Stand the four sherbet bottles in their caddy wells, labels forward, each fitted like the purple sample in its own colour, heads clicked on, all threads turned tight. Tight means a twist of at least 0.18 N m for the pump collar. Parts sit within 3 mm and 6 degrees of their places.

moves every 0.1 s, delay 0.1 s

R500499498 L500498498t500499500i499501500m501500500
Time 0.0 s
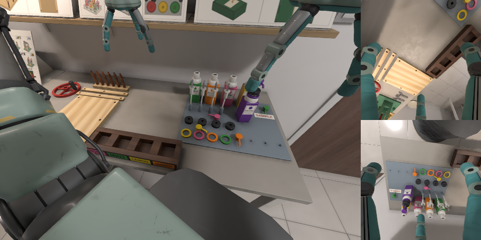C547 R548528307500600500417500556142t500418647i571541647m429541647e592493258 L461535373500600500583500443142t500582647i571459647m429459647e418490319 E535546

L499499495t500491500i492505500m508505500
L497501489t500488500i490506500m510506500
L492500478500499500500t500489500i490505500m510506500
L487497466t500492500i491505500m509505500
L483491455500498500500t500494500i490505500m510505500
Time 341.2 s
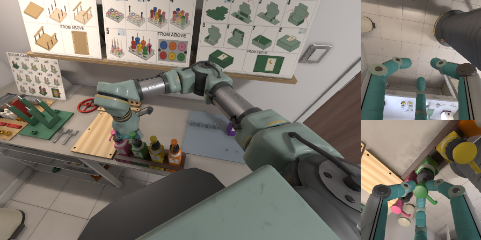C550 R451616328492598516503516401020t500482645i515509645m485509645e521561346 L379526240500600500588500548040t500528646i524486646m476486646e392490175 E475550

R502507499
R502508499
R502509499
R503510498499500499500
R503512498
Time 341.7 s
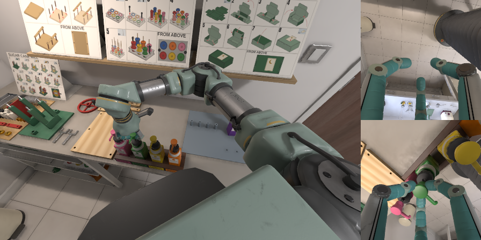C550 R451617329491598517502517401019t500482645i515508645m485509645e521562346 L379526241500600500588500548040t500528646i524486646m476486646e392490175 E475550

R503513498i461478464m539478464
R502513498
R503512498
R503513498
R503515498
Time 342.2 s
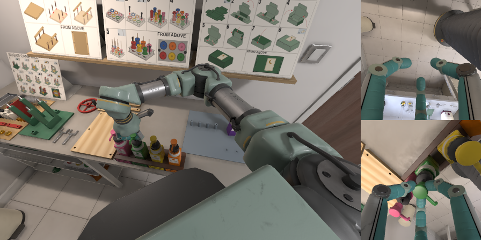C550 R451618329491598517503517402019t500482645i515508644m485509645e521563346 L379526241500600500588500548040t500528646i524486646m476486646e392490176 E475550

R503516498
R503517498
R503518498t500533478i462479466m538478465
R503518498
R503514500t500531479i465482470m536480469
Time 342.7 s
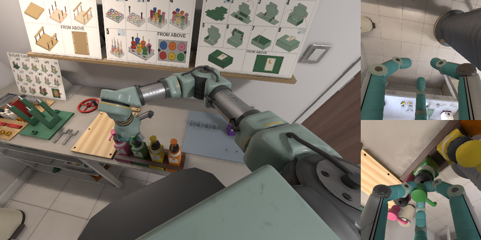C550 R451621329491598516503517401013t500483644i512505642m489508643e521564346 L379526241500600500588500548040t500528646i524486646m476486646e392490176 E475550

R503515499
R503516500
R503514500
R503511500
R503509500
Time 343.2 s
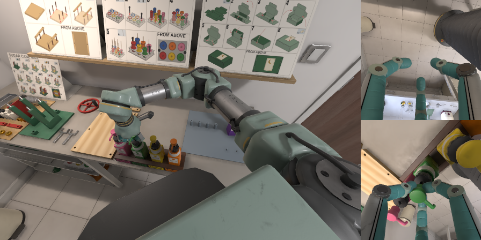C550 R450621329491598517503517401012t500483644i511505641m490509642e521565346 L379526241500600500588500548040t500528646i524486646m476486646e391490177 E475550

R503507500
hold
R503507500
hold
hold
R503508499500502499500
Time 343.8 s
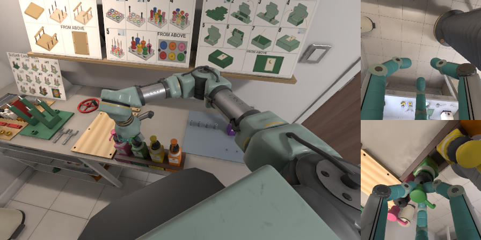C550 R451621329491598516503516401013t500483644i511505641m490509643e521564346 L379526241500600500588500548040t500528646i524486646m476486646e392490176 E475550

R503508499500504499500t500525486i473486481m527482479
R502508499500504499500t500509496i490495495m510493494
Rt500499500i500500501m500500501
Rt500499499i501501500m498501500
Rt500498499i502502500m498502500
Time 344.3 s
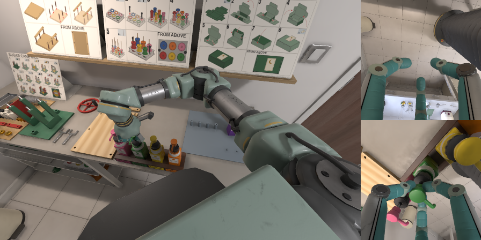C550 R451622328493598517499517401017t500480645i512505642m489510643e520565345 L379526241500600500588500548040t500528646i524486646m476486646e392490176 E475550

Rt500498499i502502500m497501499
Rt500498500i502502500m498501500
R502498499t500498501i504503502m495502502
R502497499t500497502i506505504m493502503
R502492499t500497502i507505504m493501503
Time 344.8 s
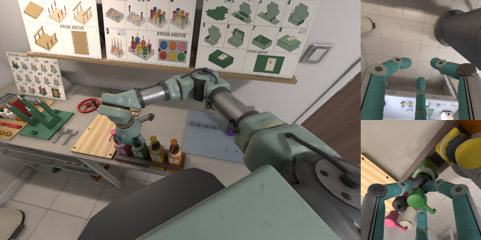C550 R451623328493598516499516401024t500477645i516508642m484512644e521566345 L379526240500600500588500548040t500528646i524486646m476486646e392490175 E475550

R502485500t500494501i508506503m491503502
R503474502499500500500t500486501i514508502m486507501
R507466504498500500500t500479500i519511501m481510500
R518463508496500499500t500480500i519511500m482510500
R530465511494499498500
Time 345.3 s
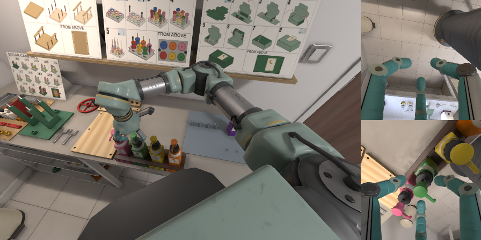C550 R453614329493599515499515401065t500458647i534520647m465520647e522561346 L379526240500600500588500548040t500528646i524486646m476486646e392490175 E475550

R542467516493498497500
R549469518493498496500
R550470518493498496500
R547472516493498497500m499500500
R536478511494498497500
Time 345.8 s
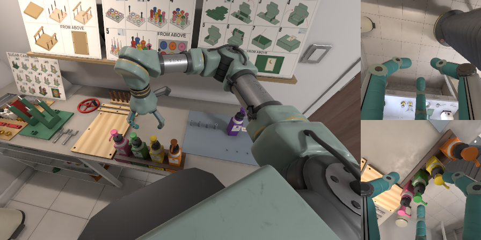C550 R473599337498600504502504400084t500450647i544525646m457525646e542549350 L379526240500600500588500548040t500528646i524486646m476486646e392490175 E475550

R525484508
R514492504
hold
hold
R501499499
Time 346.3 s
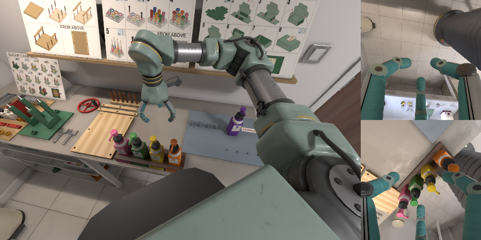C550 R479595339500600501503501400085t500450647i544525646m457525646e548546350 L379526240500600500588500548040t500528646i524486646m476486646e392490175 E475550

hold
R500499499t500504500i496498500m504498500
R497501498499501500500t500512500i489494500m510494500
R490505495499503500500t500512500m510494500
R479511491500506500500t500512500i490494500m510494500
R468516488500508500500t500512500i490494500m510494500
